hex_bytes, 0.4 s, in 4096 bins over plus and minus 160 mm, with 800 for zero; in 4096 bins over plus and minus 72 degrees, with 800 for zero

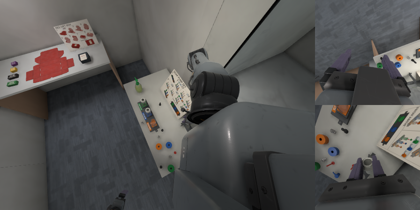R 229 866 247, -23 97 8, 35 1 94, 29. L -193 758 -264, 0 100 0, 18 0 98, 94. Base. Head -80 66. Camera 1072, 0 91 41, 100 0 0

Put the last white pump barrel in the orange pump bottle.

B277778188989116A1BAB800800800800800800000800800800800800
